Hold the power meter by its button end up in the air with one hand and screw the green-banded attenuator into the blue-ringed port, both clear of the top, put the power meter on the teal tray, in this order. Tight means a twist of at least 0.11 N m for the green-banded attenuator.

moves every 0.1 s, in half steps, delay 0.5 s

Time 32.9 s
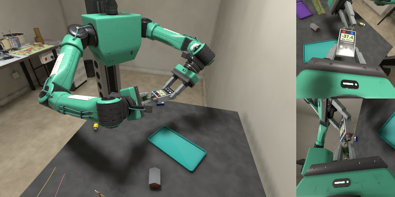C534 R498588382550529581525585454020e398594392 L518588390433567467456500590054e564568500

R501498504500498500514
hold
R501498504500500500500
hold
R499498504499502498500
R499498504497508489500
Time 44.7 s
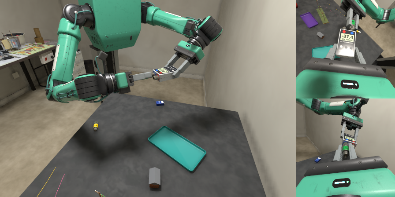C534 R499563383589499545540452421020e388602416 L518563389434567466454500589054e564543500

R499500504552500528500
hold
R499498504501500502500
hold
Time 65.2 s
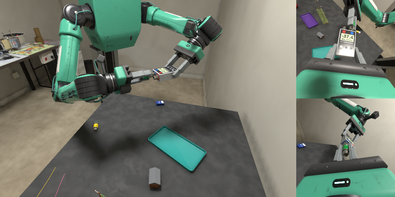C534 R499563383589499545529423443020e393605419 L518563389433566466455500589054e564543500

R497498503603500554500
R499498502603500554500
R499498504591500547500
R499498504552500528500
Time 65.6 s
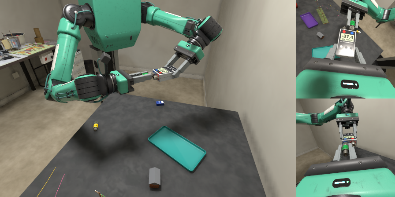C534 R499563383589499545545499411020e387602415 L518563389434567466455500589054e564543500

hold
hold
R499498504500500500514
hold
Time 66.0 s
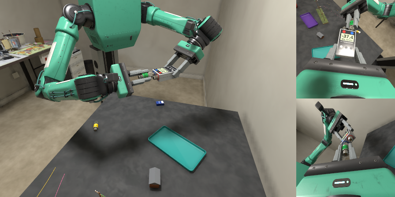C534 R499563383589499545531575441020e381596411 L518563389434567466455500589054e564543500

hold
hold
hold
R499498502471500486500
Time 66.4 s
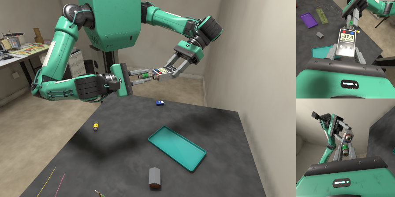C534 R499563383589500545525584452020e379594410 L518563389433567466455500589054e564543500

R499498502431500465500
R501496504407500453500
R501498504400500449500
R501498504398500448500
R501496502400500449500
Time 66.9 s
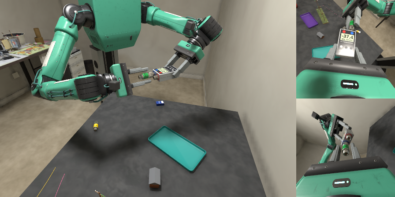C534 R498563383589500545525583451034e379594410 L518563389434567466455500589054e564543500

R501496502400498449500
R499498504400498449500
R499496504400500449500
R501496504400500449500
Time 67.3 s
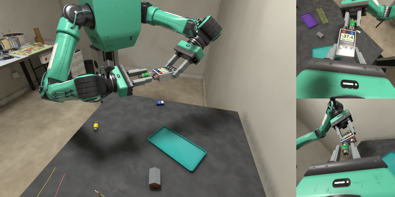C534 R498563383589500545544522413034e383599413 L518563390434567466455500589054e564543500

R501496504400500449500
R501498502400500449500
R499498504400500449500
R499496504400500449500
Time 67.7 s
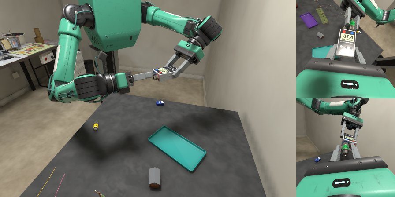C534 R498563383589499545537443426034e390604417 L518563389434567466455500589054e564543500

R501498504397500450500
R501498502400500449497
R501498504432508459500
R503496505475520471500
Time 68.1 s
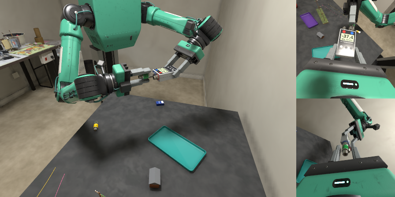C534 R498563382589499545505401487034e395607420 L518563390434567466455500589054e564543500

R502498507502526476500
R502498507512528476500
R504498507512528476500
R505498505512528476500
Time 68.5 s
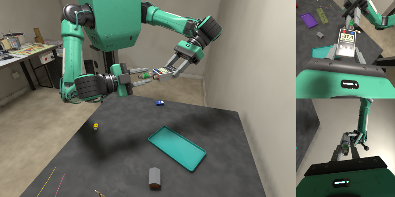C534 R498563382589498545471421554031e400609423 L518563390434567466455500589054e564543500

R503498505512528476500
R502496507512528476500
R502496507512528478500
R503498505510528478500
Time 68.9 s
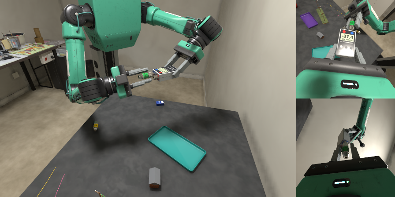C534 R499563383595482527469426560031e402616435 L518563390434567466455500589054e564543500

R501498504508520484500
hold
R499496502501502498500
hold
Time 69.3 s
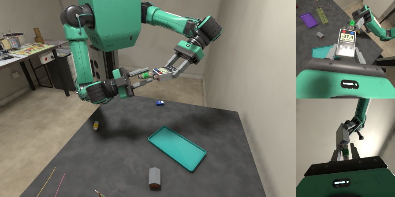C534 R500563384593464505469426560031e407624452 L518563390434567466455500589054e564543500

hold
R503500505
R505504505500500500469
R505504503
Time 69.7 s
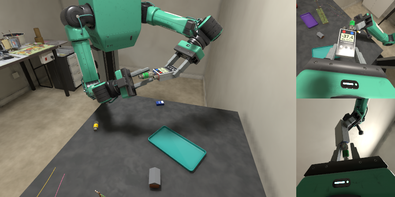C534 R500563384590456492469426560031e412626464 L518563390434567466455500589054e564543500

hold
R501498504
hold
R501498504511500505500
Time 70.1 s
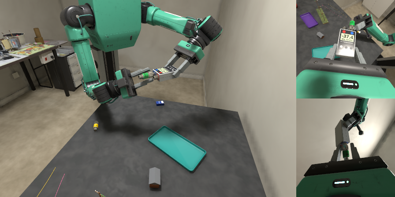C534 R500564384590456492469426560029e413626464 L518563390434567466455500589054e564543500

R501498504524500512500
R499498504533500517500e474502489
R499498504537500518500
R499498502536500520500
R499496502536498520500
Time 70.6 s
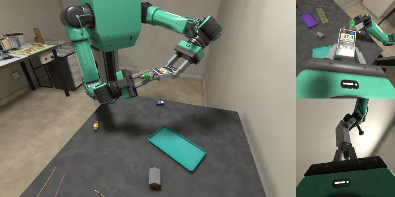C534 R501564384589456492469426560020e413626465 L518563390434567466455500589054e564543500

R499498502537498518500
R499498502537500518500e516494486
R501496502537500518500
R501496502537500518500
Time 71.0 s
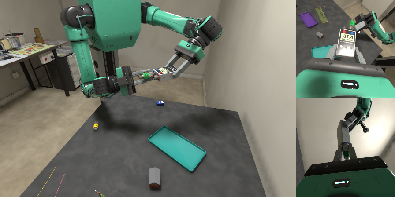C534 R501564384593468484478413543020e408627464 L518563390433567467455499589054e564543500

R499496502537500518500
R499496502537500518500
R499498502537500518500
R499498502537500518500
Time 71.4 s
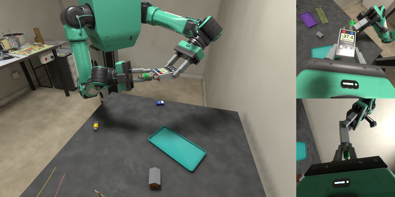C534 R501564384596483479488403522020e407626460 L518563390433567467455499589054e564543500

R499496502537498518500
R499496502535498518500
R499496502535500518500
R501498502537500518500
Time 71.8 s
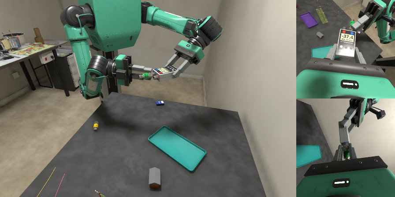C534 R501564384597505477503400492020e411624455 L518563390433566466455499589054e564543500

R501496502537500518500 L499496504499502498500
R499496502535500518500
R499496502526500513500 L499498504
hold
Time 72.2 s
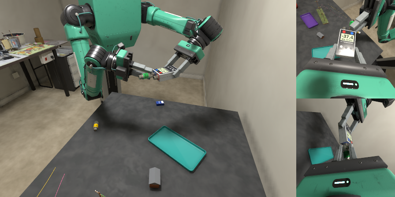C534 R501564384595523481516407467020e416620447 L518563390433566466454500589054e564543500

hold
hold
R499496502500500500518
R499496502
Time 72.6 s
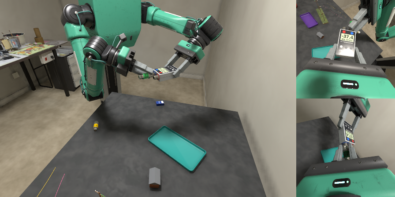C534 R501564384592537488526419447020e422615439 L518563390433567466455500589054e564543500

hold
hold
R493498502
R480496497
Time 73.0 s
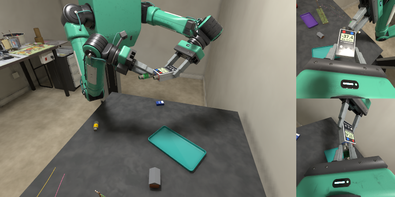C534 R501564384590542491529425441020e423614437 L518563390434567466455500589054e564543500

R461492492
R440484484
R423480479
R415476475
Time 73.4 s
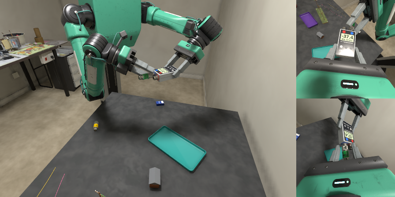C534 R501563384590542491529425441038e423614437 L518563390434567467455500589054e564543500

R419474476e436486460 L499498498499496502500
R430474481e434484460 L496506482499486502500
R442476485e433484466 L494518469499474502500
R459480491e441484472 L495530464498462501500
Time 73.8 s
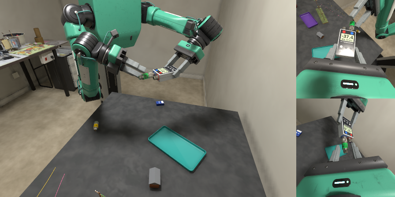C534 R491561381590542491529425441038e419614435 L518563390434567467455500589054e564543500

R472484495e461488481 L500540463498454501500
L501548465498446501500
L502552468499442502500
L501550471499440502500
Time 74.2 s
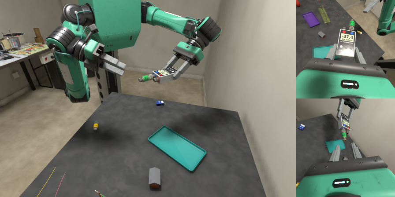C534 R476557377590542491529425441038e407612428 L518564388435567464451500587054e563543499

L503548474498440499500
L504546478498440499500e484498481
L503546482498440499500
R499498504 L504548485498440501500
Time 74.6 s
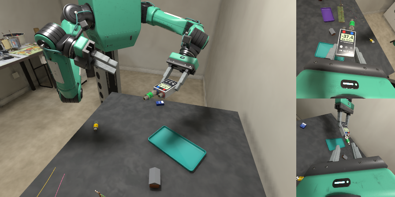C534 R470554375590542491529425441038e398609424 L517575378453566442422500562054e564545501

L506548485498440501500
L508552486498438499500
L506552487499438498500
L505556491499438498500
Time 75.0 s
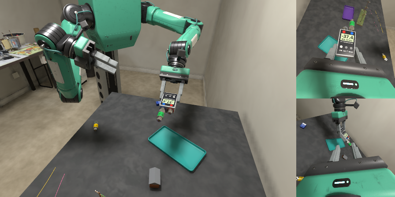C534 R470554375590542491529425441038e398609424 L518584372479566428404500528054e563543499

L504558493498442499500e422522452
L505560495496446499500e419500447
L505554495497456497500e423492455
L502550499499470498500
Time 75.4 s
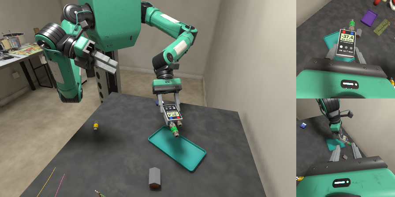C534 R470554375590542491529425441038e398609424 L520597368516566427402500478054e554551493

L502544501500484500500
L501536502
L501522502498498499500e481504493
L497510503
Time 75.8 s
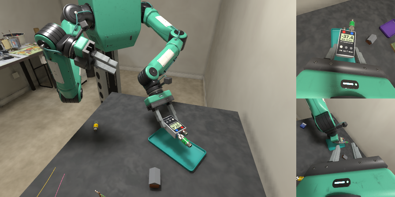C534 R470554375590542491529425441038e398609424 L521610365544566439419500441054e538555483

hold
L501496504499500498500
hold
hold
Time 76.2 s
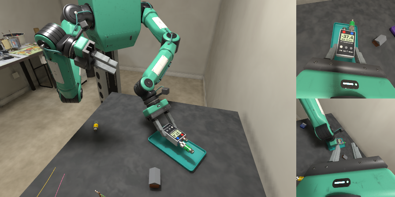C534 R470554375590542491529425441038e398609424 L521620365550566444426500433054e529558479

L499506502
L499518502
L499526504
L499526504
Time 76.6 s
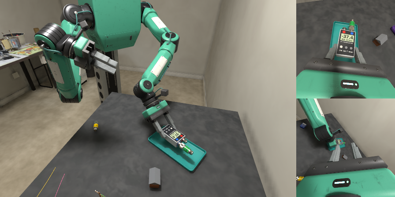C534 R470554375590542491529425441038e398609424 L521621365551565444426500433054e528558478

L499522504
L499516504
L499510504
L499504504
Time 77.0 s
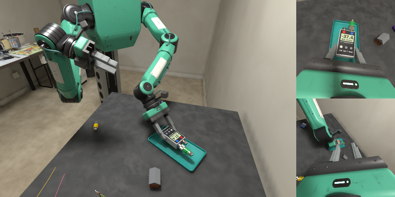C534 R470554375590542491529425441038e398609424 L521624365551565444426500433054e526559478

L501500502
hold
hold
hold
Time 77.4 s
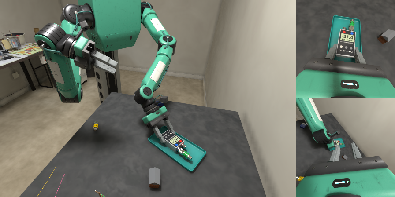C534 R470554375590542491529425441038e398609424 L521629365551565444426500432054e524562478

L501500502501500498512
hold
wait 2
L496488507
L493476511
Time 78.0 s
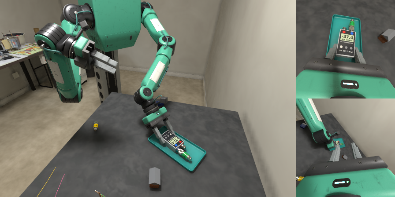C534 R470554375590542491529425441038e398609424 L521630365551565444426500433054e524563478

L487456517
L481434526
L473418530
L473414532
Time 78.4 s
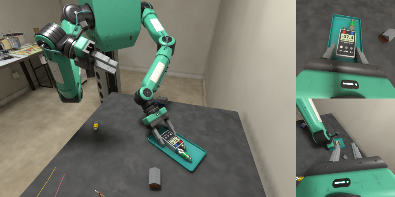C534 R470554375590542491529425441038e398609424 L521630364551565444426501433066e523563478

L473420532
L476430527
L482444522
L487458517
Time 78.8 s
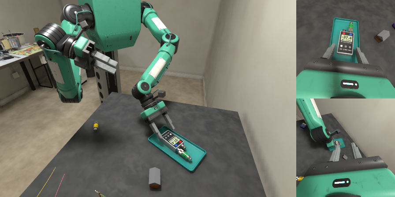C534 R470554375590542491529425441038e398609424 L518622368551565444426501433066e529558479

L493474513
L496488507
L499496504
hold
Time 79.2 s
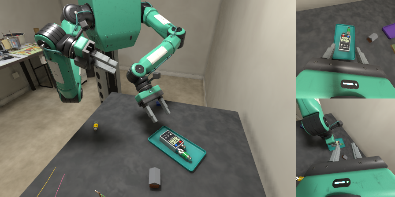C534 R470554375590542491529425441038e398609424 L513605374551565444426500433066e536550480

hold
hold
hold
hold
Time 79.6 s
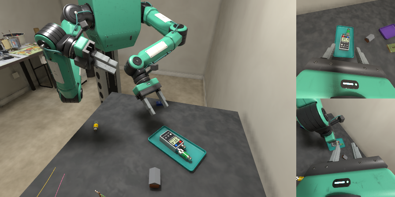C534 R470554375590542491529425441038e398609424 L511600376551565444426501433066e538547480

hold
hold
hold
hold
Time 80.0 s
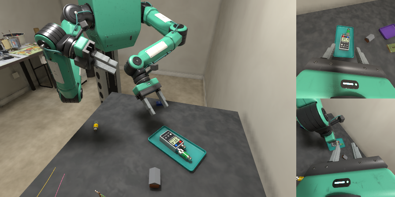C534 R470554375590542491529425441038e398609424 L511600376551565444426501433066e538547480

hold
hold
hold
hold
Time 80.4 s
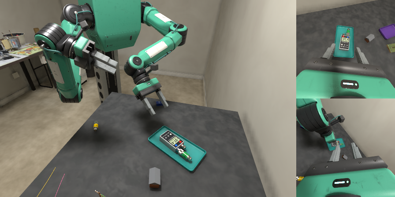C534 R470554375590542491529425441038e398609424 L511600376551565444426501433066e538547480

done
